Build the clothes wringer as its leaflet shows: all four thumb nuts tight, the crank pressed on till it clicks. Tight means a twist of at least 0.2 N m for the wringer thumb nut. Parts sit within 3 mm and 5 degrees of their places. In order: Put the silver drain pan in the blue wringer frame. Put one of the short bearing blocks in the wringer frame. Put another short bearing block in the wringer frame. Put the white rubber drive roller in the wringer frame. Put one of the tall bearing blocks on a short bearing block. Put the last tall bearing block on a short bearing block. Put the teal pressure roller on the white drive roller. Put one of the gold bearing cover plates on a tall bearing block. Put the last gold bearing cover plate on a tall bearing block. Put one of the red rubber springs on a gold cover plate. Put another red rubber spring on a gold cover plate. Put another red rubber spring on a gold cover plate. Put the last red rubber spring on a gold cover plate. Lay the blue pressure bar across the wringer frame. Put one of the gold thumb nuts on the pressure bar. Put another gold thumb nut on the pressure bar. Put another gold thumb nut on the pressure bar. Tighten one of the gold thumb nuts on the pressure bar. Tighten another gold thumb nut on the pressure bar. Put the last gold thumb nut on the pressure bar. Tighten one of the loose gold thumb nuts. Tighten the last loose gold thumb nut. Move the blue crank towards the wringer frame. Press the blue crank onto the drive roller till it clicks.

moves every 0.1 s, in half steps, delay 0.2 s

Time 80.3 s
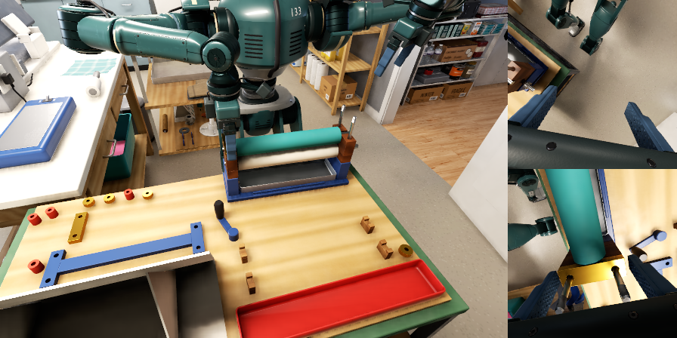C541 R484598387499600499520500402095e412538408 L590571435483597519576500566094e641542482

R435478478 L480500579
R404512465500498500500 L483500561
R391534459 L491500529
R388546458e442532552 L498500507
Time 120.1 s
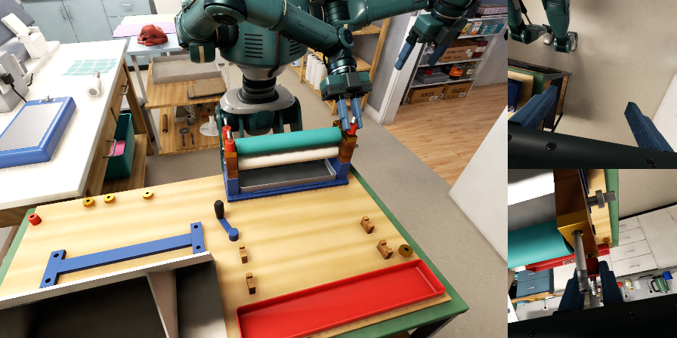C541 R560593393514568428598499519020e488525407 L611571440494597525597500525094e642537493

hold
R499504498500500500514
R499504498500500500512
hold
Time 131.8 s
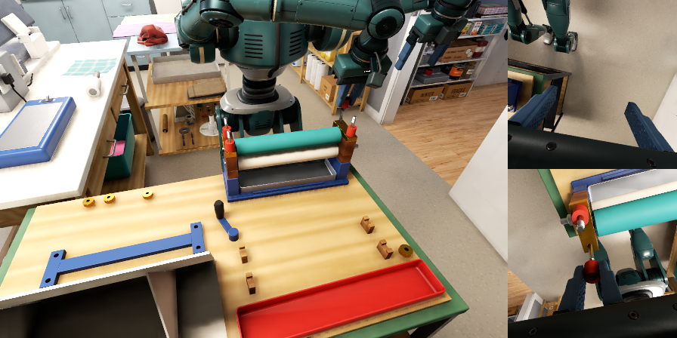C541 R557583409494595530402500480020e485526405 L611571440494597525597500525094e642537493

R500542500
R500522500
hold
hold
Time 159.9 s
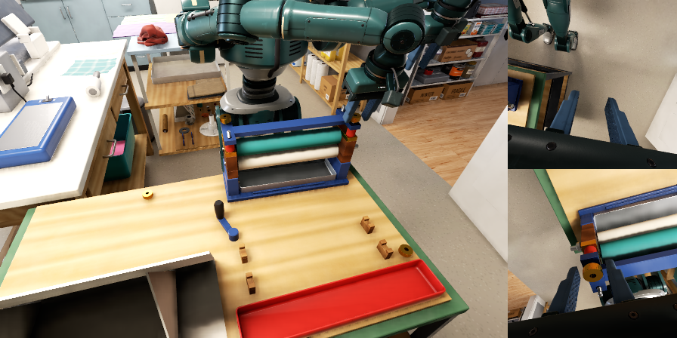C541 R559583391495595530401500483036e494534406 L609573435495598521597500524037e641536489

R393474454496572501500e353450460 L465558381473500495500e480486431
R385476459496576501500e346450477 L464560377472500493500e477488426
R386478463496578501500e354458495 L469560379470500493500e474494424
R387480460498578501500 L469562378470500493500e469502422
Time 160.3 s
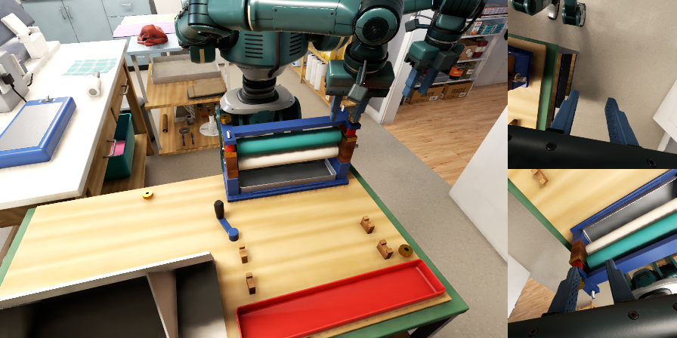C541 R542577381507596527403500525036e467525400 L603584412499600505597500525037e637533474

R400482467499566503500 L466562376470500493500e466512421
R424486475499550503500 L467560378471500495500e463516422
R457492485499528503500 L469560378471500495500e456520422
R485496494501510502500 L469560378470500493500e450524422
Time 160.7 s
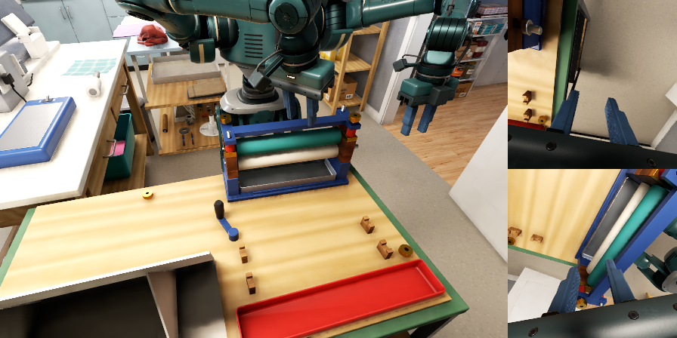C541 R520573373518597518428500570036e443519402 L596598387504599486597499525037e630535457

L466560376470500493500
R502500499 L466558376470500493500
L466558376470500493500
L467556380472500493500e427550434
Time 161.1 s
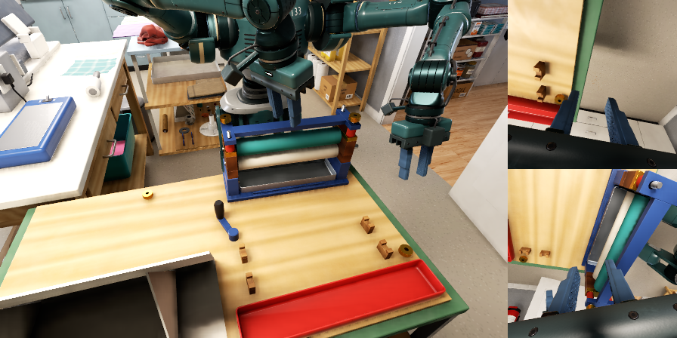C541 R516572372519597516435500576036e441519403 L589611361509594467597500525037e618542441

L474546399475500494500e434544449
L479534420480500496500e442538461
L488520453487500498500
hold
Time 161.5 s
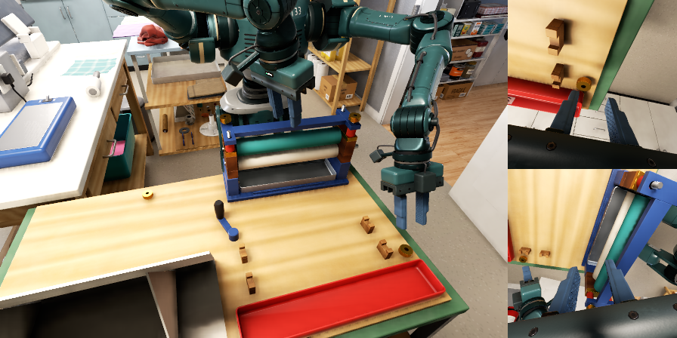C541 R516572372519597516435500576036e441519403 L583622338513586450597500525037e603552429

hold
hold
L502522499
L502542499
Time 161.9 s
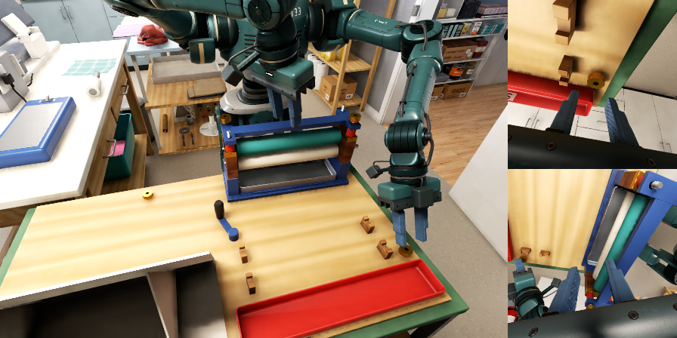C541 R517572372519597516435500576036e441519403 L582623334513584447597500525037e602553428

L503546501
L502532499
L500516500
L498506501
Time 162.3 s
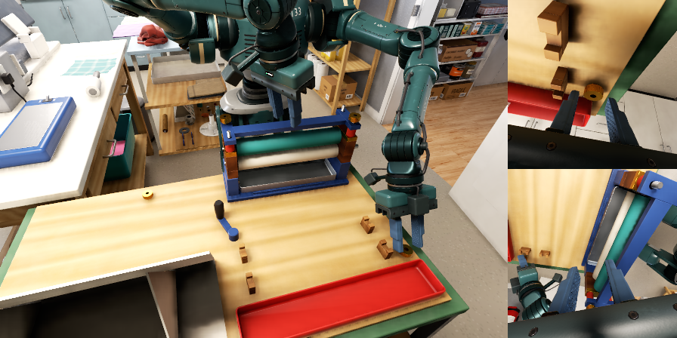C541 R517572372519597516435500576036e441519403 L582631334514584447597500525037e601558428

hold
hold
L500500500500500500479
hold
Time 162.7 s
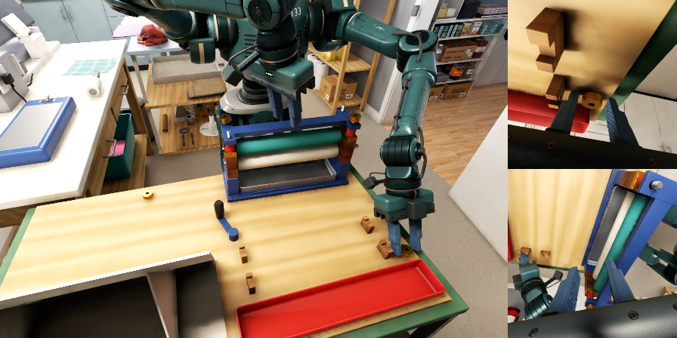C541 R517572372519597516435500576036e441519403 L582632334514584447597500525037e601558428

hold
hold
hold
hold
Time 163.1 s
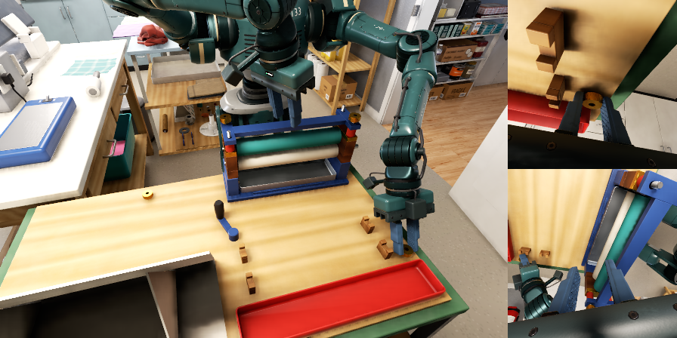C541 R516572372519597516435500576036e441519403 L582632334513584447597500525025e601558428

L500484500
L500454500
L496420508e515446507
L493398522
L488388538
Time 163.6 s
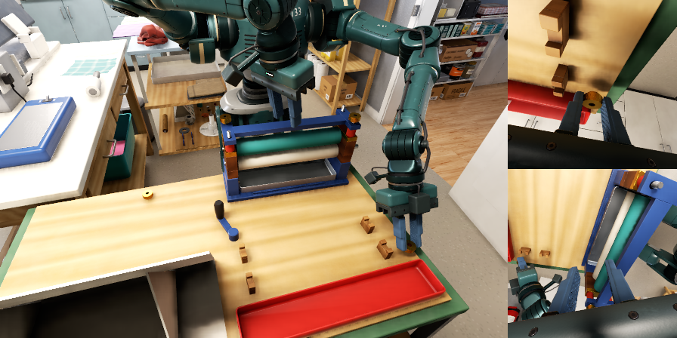C541 R517572372519597516435500576036e441519403 L582623334513584447597500525025e603553429

L483392555
L479394562502502499500e533428540
L477394567e529432543
L473400575e528440545
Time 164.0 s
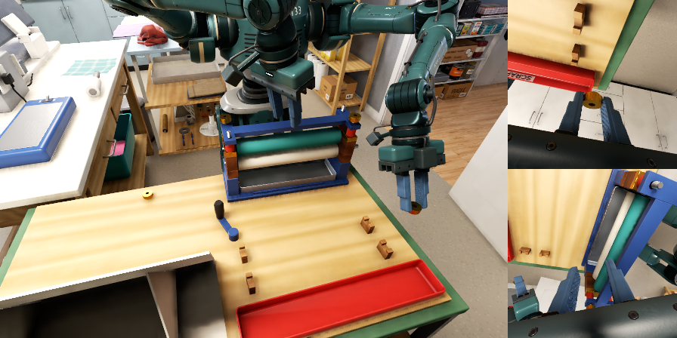C541 R517572372519597516435500576036e441519403 L578600345513583446597500524025e610537436

L470410584500502500500e527444548
L467430594e525450548
L463450608503502501500e525460548
L461472615503502501500e522468545
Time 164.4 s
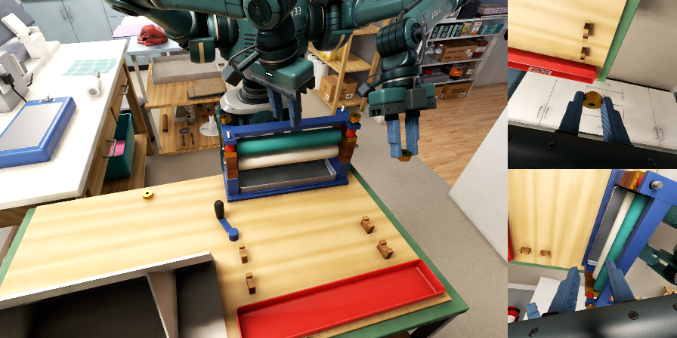C541 R517572372519597517435500576036e441519403 L572580362512583446597500523025e616525446

L458490618e517476538
L459498620502502499500e514480533
L459502620502504499500e510480530
L462502610e504480524
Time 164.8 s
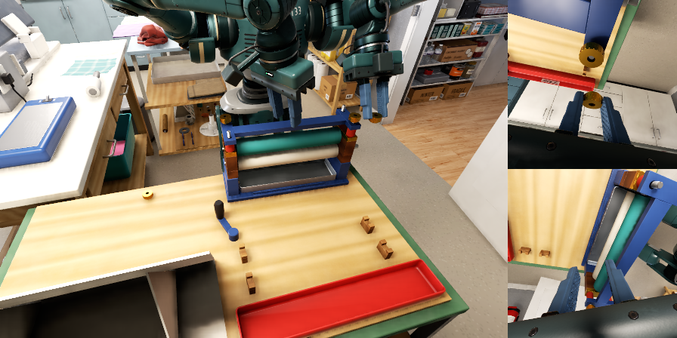C541 R516572372519597517435500576036e441519403 L563576387512583446598500521025e621519455

L468502587e501480515
L480502558
L490502527
hold
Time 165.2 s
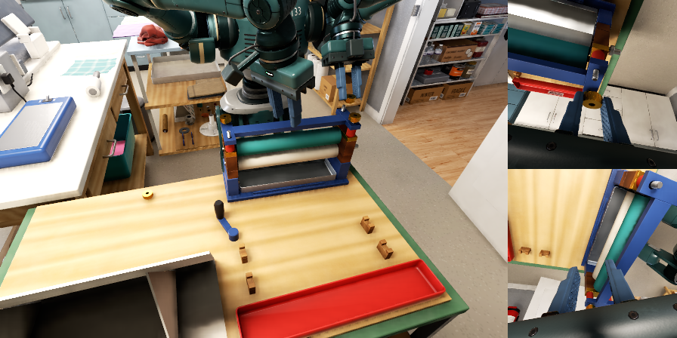C541 R516572372519597516435500576036e441519403 L557576406511583445598500520025e621515458

L500500500500502500500
hold
L500500500
L499504498
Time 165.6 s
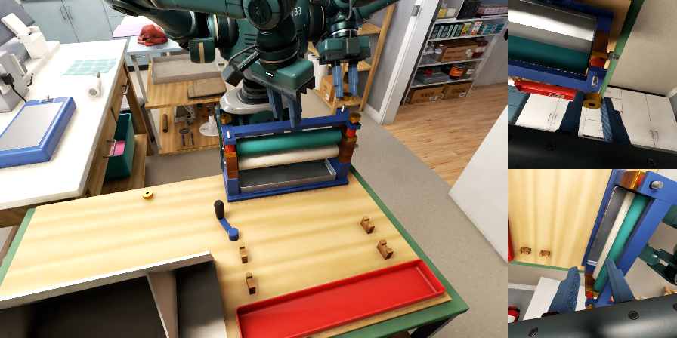C541 R517572372519597516435500576036e441519403 L556577407510583446598500519025e621515459

L499508498
L500510500
L498512501
L498514501
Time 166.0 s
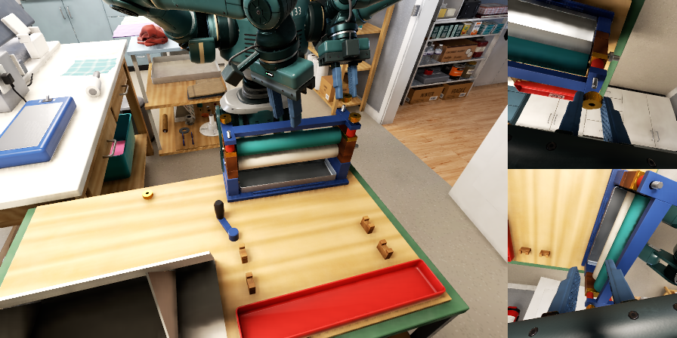C541 R516572372519597516435500576036e441519403 L556578406510583445598500519025e621516458

L500516500
L500516500
L501518502
L500514500
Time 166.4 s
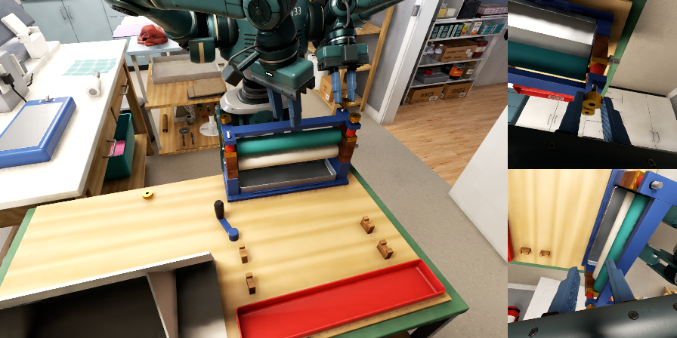C541 R517572372519597516435500576036e441519403 L556581406510583445598500519025e620517456

L500508500
hold
hold
L500500500500500500514
L500500500500500500508
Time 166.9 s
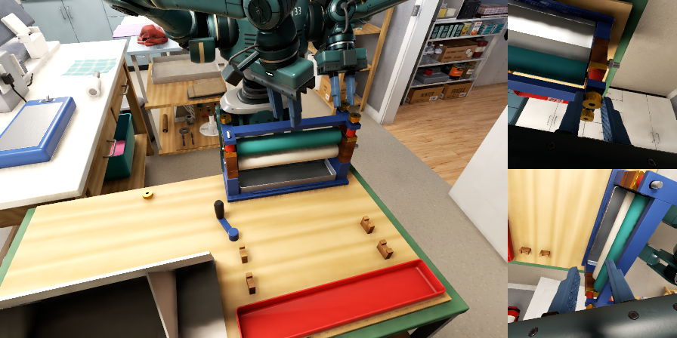C541 R517572372519597516435500576036e441519403 L556583406511583445598500519025e620518456

hold
hold
L500486500502496499500
L502462499504488501500
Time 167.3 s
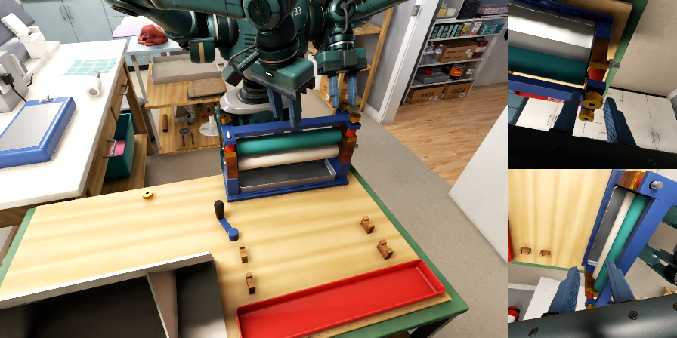C541 R516572372519597516435500576036e441519403 L556583406510583445598500519033e620518456

L504452501510468503500e478466503
L507464502517444507500e460462488
L505476502521426512500
L503480503522420516500
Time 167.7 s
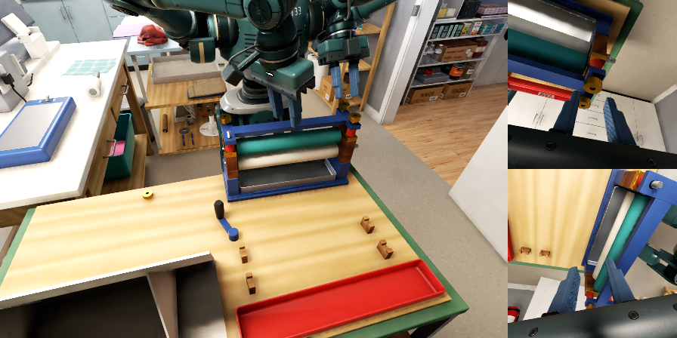C541 R517572372519597516435500576036e441519403 L557575407520587455591501541033e616512455

L503482503521418518500
L501484504517420519500e482492489
L499492503514420523500e490496495
L496500501508420525500
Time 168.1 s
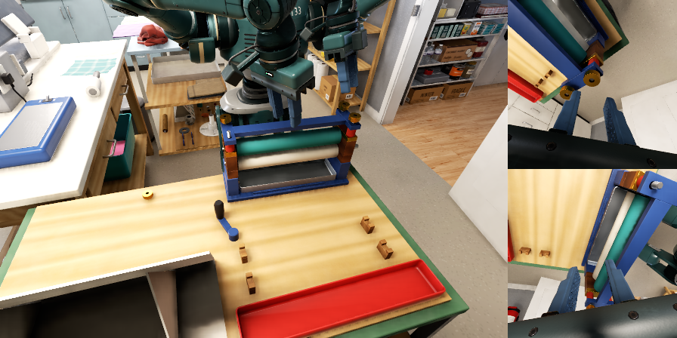C541 R517572372519597516435500576036e441519403 L558571408525595484552501586033e610510451

L496512499505420526500
L495524498501420527500
L497530497500428523500
L497528497498440520500e521510512
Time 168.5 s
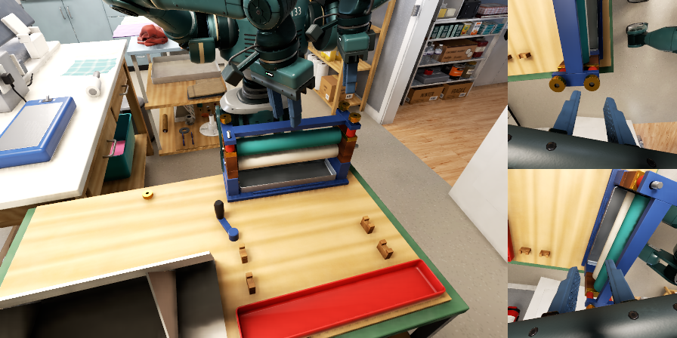C541 R516572372519597516435500576036e441519403 L557574408510599500495501600033e612512451

L497518497496460514500
hold
L500502500
hold
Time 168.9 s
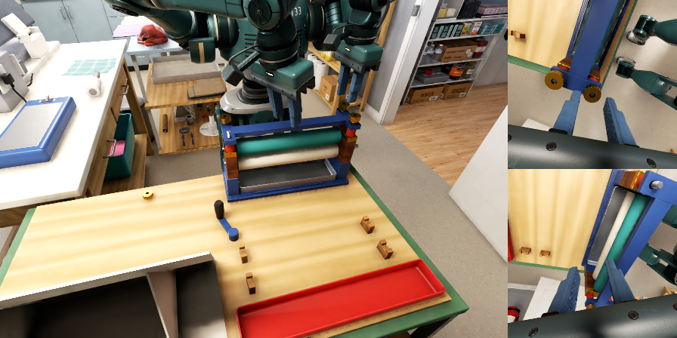C541 R517572372519597516435500576036e441519403 L556578407500600500465500594033e615513453

hold
R488502508498478501497
R474504517495452504500
R462506526493432504500
R455508530493418504500
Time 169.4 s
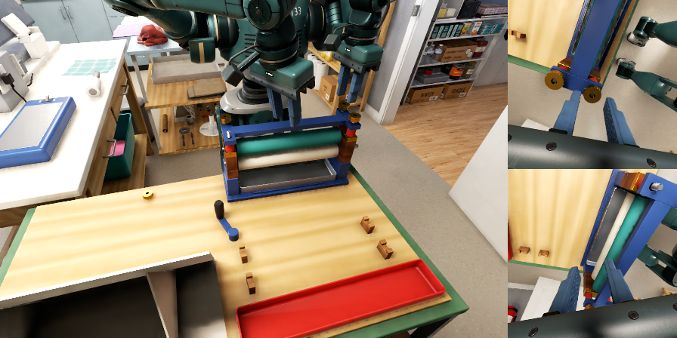C541 R515572373516597517427500568033e440520403 L556578407500600500465500594033e615514453

R452508531491410503500
R451510530491408503500
R453508529490408501500e465502510
R455508528489408499500
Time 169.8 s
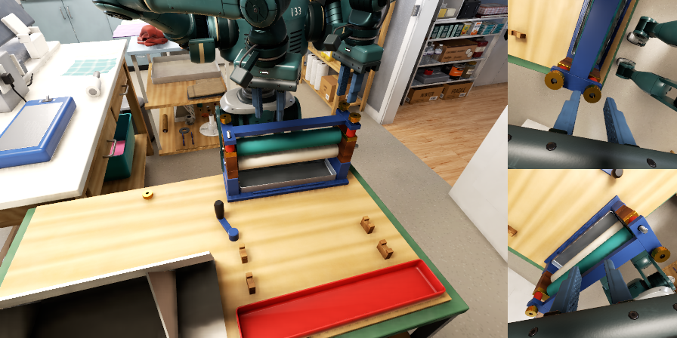C541 R505574379503599517401500513033e434522403 L556578407500600500465500594033e615514453

R453508529490408497500
R455508528492410496500
R457508529494410494500
R457508529493408492500e443522519
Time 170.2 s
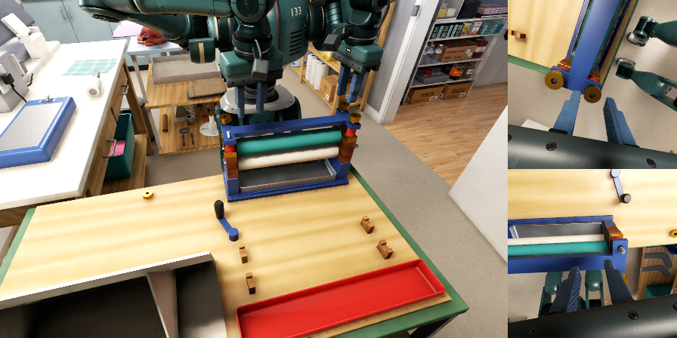C541 R495576385495600508414499448033e425524406 L556578407500600500465500594033e615514453

R459508529495408491500e443520524
R461508528497408492500
R472506522498408494500
R485504512501408496500
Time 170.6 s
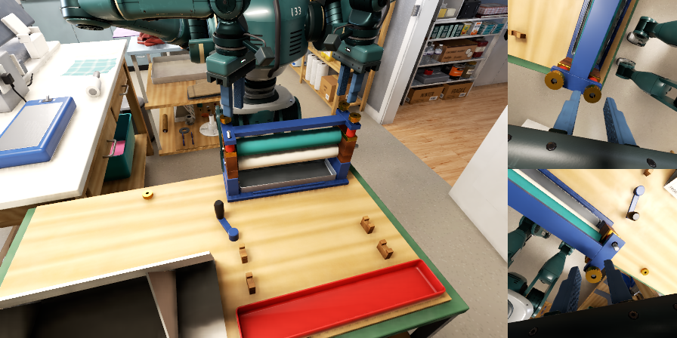C541 R486577391497600500467499406033e413529411 L556578407500600500465500594033e615514453

R493502504501408497500
R499502503500408500500e497508499
R500502500501408502500
R500500500501408502500
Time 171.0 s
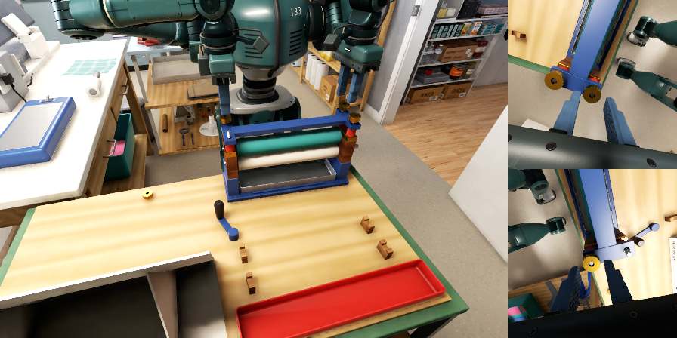C541 R483578394500600500533500406033e409533411 L556578407500600500465500594033e615514453

R500502500500408500500
R500502500500408500500e499506498
R500502500500408500500
R502500499500408500500
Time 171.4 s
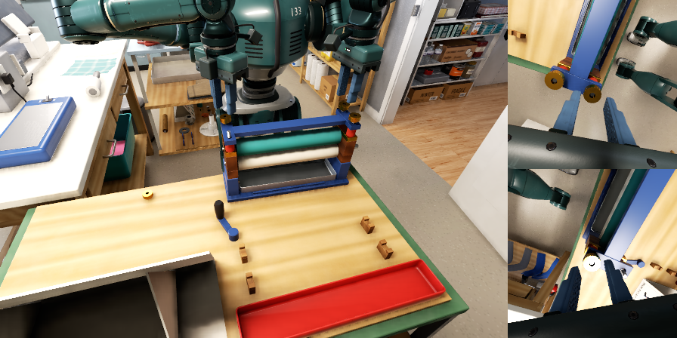C541 R483578394500600499586500448033e410535410 L556578407500600500465500594033e615514453

R500502500500408500500
R500502500500408500500
R500500500500408500500e501506497
R500500500500408500500
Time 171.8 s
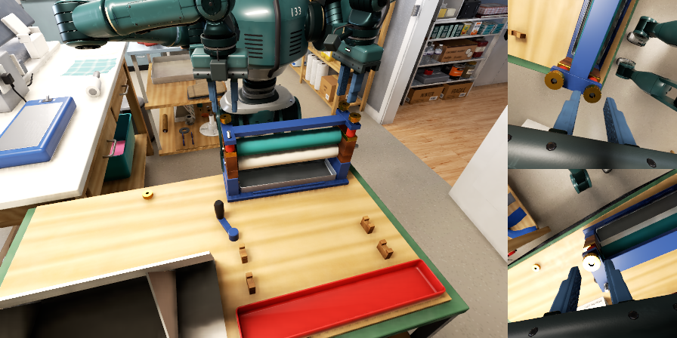C541 R483578394500600499599500514033e410538409 L556578407500600500465500594033e615514453

R500500500500408500500
R500502500500410500500
R500502500500422500500e501506497
R500502500500442500500
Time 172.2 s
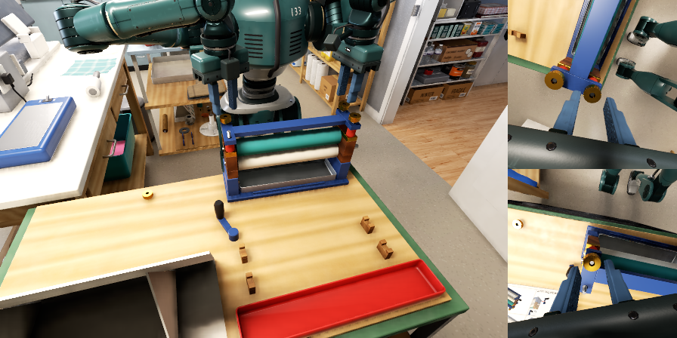C541 R483579394500600499568500573033e410540409 L556578407500600500465500594033e615514453

R500500500498466501500
hold
hold
R500514500 L500514500
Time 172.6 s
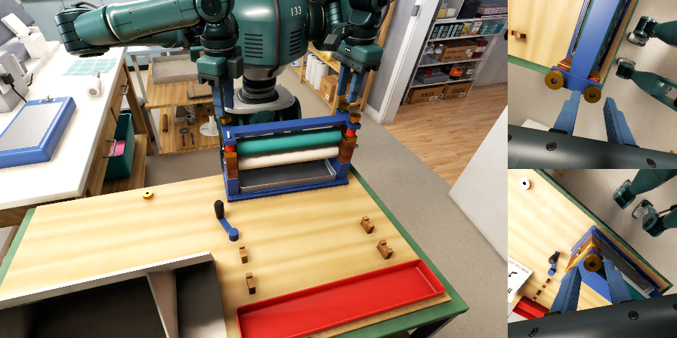C541 R483579394500600499538501593033e410540408 L556578407500600500465500594033e615513453

R500530500 L500528500
R500534500 L500532500
R498526501 L500526500
R498514501 L500514500
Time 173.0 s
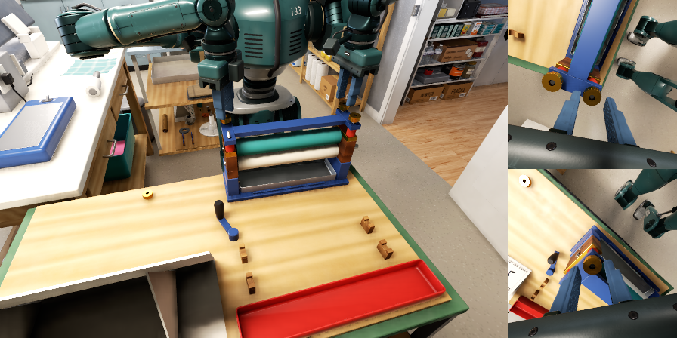C541 R483583394500600499538501593033e410542408 L556582407500600500465500594033e615515452

hold
R500500500
hold
R500500500502504499479 L500500500500504500479
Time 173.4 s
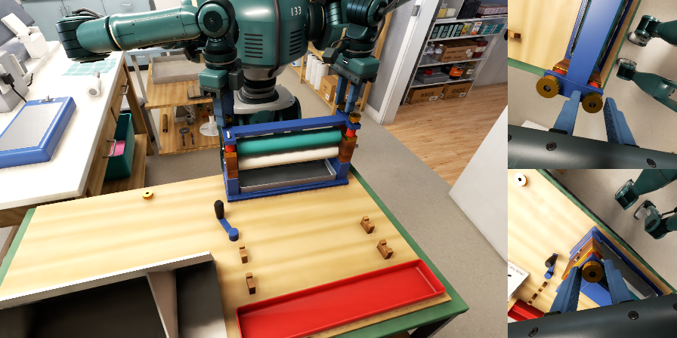C541 R483585394500600499538501592033e409543408 L556584407500600500465500594033e615516451

R500500500502526499500 L500502500500526500500
R500500500500554500500 L500502500500554500500
R502500499500584500500e501486502 L500502500500584500500e507518496
R502500499500606500500 L500502500500606500500
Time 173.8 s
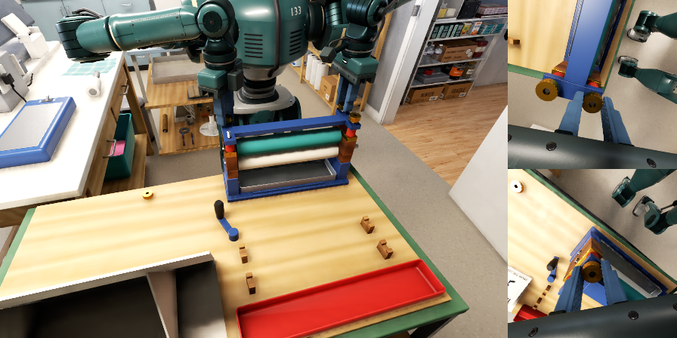C541 R483585394500600499555501583025e409543408 L556584407500600500484500599025e616517451

R502500499500616500500 L500502500500618500500
R502500499500616500500 L500502500500620500500e508522491
R502500499500616500500 L500502500500618500500
R502500499500616500500e499484504 L500502500500618500500
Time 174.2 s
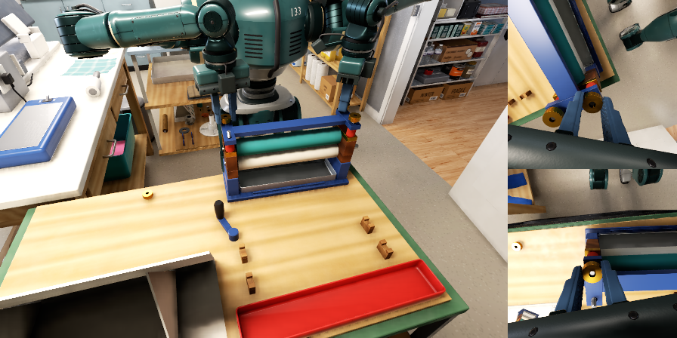C541 R483585394500600499599500517025e409541409 L556584407500600499562500579025e618522449

R502500499500618500500 L499502498500620500500
R502500499500618500500 L497502499500618500500e504520492
R502500499500618500500 L497500499500618500500
R502500499500618500500 L497500499500620500500
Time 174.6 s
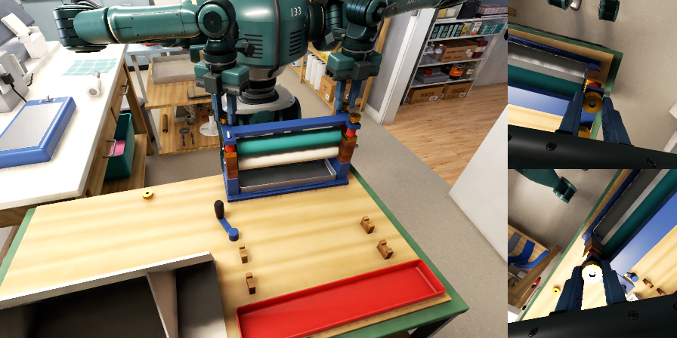C541 R483585394500600500577500436025e409538410 L556584407500600499600500504025e619527448

R502500499500618500500e499486504 L497500499500620500500e502518493
R502500499500618500500 L497500499500618500500
R502500499500618500500 L497500499500618500500
R502500499499616498500 L497500499500618500500e502518493
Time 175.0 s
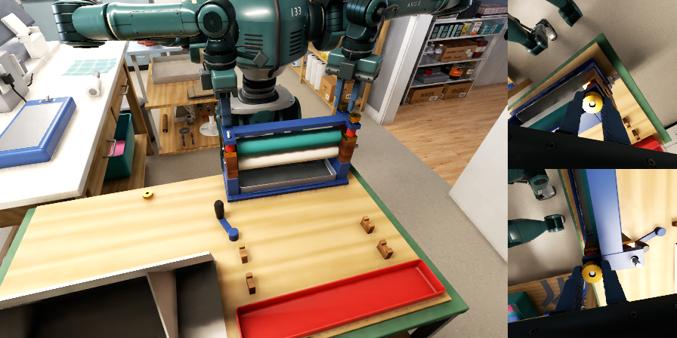C541 R483586394499600500500500400025e409536411 L556584407500600500567500426025e620532447

R502500499499616498500 L497500499500620500500
R502500499499618498500e500484506 L497500499500620500500e501514496
R502500499500618500500 L497500499500618500500
R502500499502616499500 L497500499500618500500
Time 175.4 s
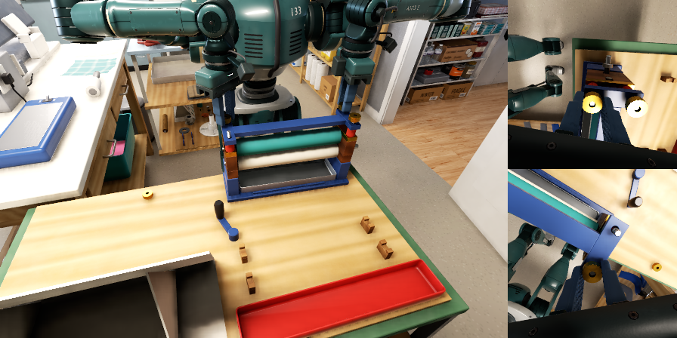C541 R483586394500600499424499435025e409533412 L556584407500600500486500401025e621535445

R502500499502616499500e501484504 L497500499500618500500e501514496
R502500499500618500500 L497500499500620500500
R502500499500618500500 L497500499500620500500
R502500499500616500500 L497500499500618500500e498514494
